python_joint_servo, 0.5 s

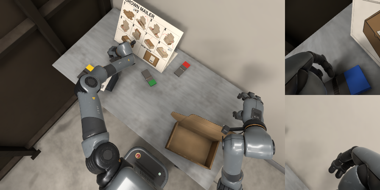R joints 45 19 -18 125 18 -100 29, 579 -78 1161, 35 10 -93, 90 25 37, 52, tips 17 13 123, 27 80 124, 6 81 125, -16 81 121. L joints 61 73 -93 66 68 -66 114, 567 631 812, 0 -5 -100, 9 -99 5, 29, tips 17 -15 114, 27 -77 114, 6 -44 74, -13 -40 66. Torso joints 631. Base. Camera 192 130 1827, 25 18 -95, 62 -78 1
right.servo_j([0.784, 0.331, -0.308, 2.174, 0.306, -1.752, 0.499])
right.gripper.move(0.052)
right.move_thumb(0.017, 0.013, 0.123)
right.move_index(0.027, 0.080, 0.124)
right.move_middle(0.006, 0.081, 0.125)
right.move_ring(-0.016, 0.081, 0.121)
left.servo_j([1.058, 1.276, -1.625, 1.150, 1.188, -1.155, 1.998])
left.gripper.move(0.029)
left.move_thumb(0.017, -0.015, 0.114)
left.move_index(0.027, -0.077, 0.114)
left.move_middle(0.006, -0.044, 0.074)
left.move_ring(-0.013, -0.040, 0.066)
torso.move(0.631)
base.move(0.000, 0.000, 0.000)

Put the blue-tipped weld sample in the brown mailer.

right.servo_j([0.785, 0.330, -0.309, 2.172, 0.306, -1.751, 0.499])
right.gripper.move(0.051)
right.move_index(0.027, 0.081, 0.124)
left.servo_j([1.044, 1.258, -1.626, 1.129, 1.184, -1.141, 2.002])
left.gripper.move(0.010)
left.move_thumb(0.018, -0.025, 0.112)
left.move_index(0.026, -0.068, 0.111)
left.move_middle(0.006, -0.044, 0.070)
left.move_ring(-0.013, -0.040, 0.062)
